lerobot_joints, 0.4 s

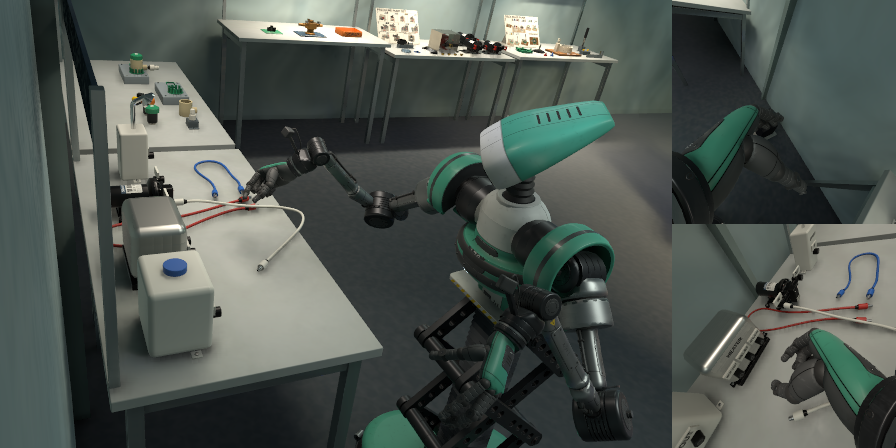R joints 29 45 11 113 30 -90 100, 568 -430 190, 69 37 -62, 26 -93 -26, 20, tips 14 23 124, 15 72 125, 6 44 74, -10 40 66, -22 39 59. L joints 18 47 23 134 39 -101 105, 480 373 227, 67 -42 -61, -33 -91 26, 96, tips 15 12 123, 21 -106 124, 4 -106 125, -13 -107 122, -28 -104 102. Torso joints 235. Base. Camera 1039 951 918, -42 -78 -47, -90 41 13
{"right_j1.pos": 28.5, "right_j2.pos": 45.0, "right_j3.pos": 11.2, "right_j4.pos": 112.6, "right_j5.pos": 29.9, "right_j6.pos": -89.5, "right_j7.pos": 100.2, "right_grip.pos": 21, "right_thumb_x.pos": 14.4, "right_thumb_y.pos": 22.8, "right_thumb_z.pos": 124.0, "right_index_x.pos": 15.1, "right_index_y.pos": 71.6, "right_index_z.pos": 125.3, "right_middle_x.pos": 6.4, "right_middle_y.pos": 43.7, "right_middle_z.pos": 73.9, "right_ring_x.pos": -10.2, "right_ring_y.pos": 40.0, "right_ring_z.pos": 65.7, "right_little_x.pos": -21.8, "right_little_y.pos": 38.7, "right_little_z.pos": 59.3, "left_j1.pos": 18.3, "left_j2.pos": 46.6, "left_j3.pos": 22.8, "left_j4.pos": 134.0, "left_j5.pos": 38.6, "left_j6.pos": -100.7, "left_j7.pos": 105.3, "left_grip.pos": 100, "left_thumb_x.pos": 15.1, "left_thumb_y.pos": 12.0, "left_thumb_z.pos": 123.1, "left_index_x.pos": 21.1, "left_index_y.pos": -105.7, "left_index_z.pos": 124.2, "left_middle_x.pos": 4.0, "left_middle_y.pos": -106.2, "left_middle_z.pos": 125.3, "left_ring_x.pos": -12.6, "left_ring_y.pos": -106.9, "left_ring_z.pos": 121.5, "left_little_x.pos": -28.1, "left_little_y.pos": -104.4, "left_little_z.pos": 102.2, "t1.pos": 234.6, "forward.pos": 0.0, "left.pos": 0.0, "turn_left.pos": 0.0}

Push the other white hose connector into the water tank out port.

{"right_j1.pos": 23.8, "right_j2.pos": 44.4, "right_j3.pos": 14.2, "right_j4.pos": 115.0, "right_j5.pos": 30.6, "right_j6.pos": -87.2, "right_j7.pos": 98.3, "right_grip.pos": 19, "right_thumb_x.pos": 15.4, "right_thumb_y.pos": 24.8, "right_thumb_z.pos": 124.0, "right_index_x.pos": 15.1, "right_index_y.pos": 69.6, "right_index_z.pos": 125.3, "right_middle_x.pos": 6.3, "right_middle_y.pos": 44.0, "right_middle_z.pos": 73.5, "right_ring_x.pos": -10.3, "right_ring_y.pos": 39.9, "right_ring_z.pos": 65.7, "right_little_x.pos": -21.5, "right_little_y.pos": 38.7, "right_little_z.pos": 59.3, "left_j1.pos": 18.3, "left_j2.pos": 46.6, "left_j3.pos": 22.8, "left_j4.pos": 134.1, "left_j5.pos": 38.7, "left_j6.pos": -100.8, "left_j7.pos": 105.3, "left_grip.pos": 100, "left_thumb_x.pos": 15.0, "left_thumb_y.pos": 12.0, "left_thumb_z.pos": 123.1, "left_index_x.pos": 21.1, "left_index_y.pos": -105.6, "left_index_z.pos": 124.2, "left_middle_x.pos": 4.0, "left_middle_y.pos": -106.2, "left_middle_z.pos": 125.3, "left_ring_x.pos": -12.6, "left_ring_y.pos": -106.9, "left_ring_z.pos": 121.5, "left_little_x.pos": -28.1, "left_little_y.pos": -104.4, "left_little_z.pos": 102.2, "t1.pos": 234.6, "forward.pos": 0.0, "left.pos": -0.1, "turn_left.pos": 0.0}
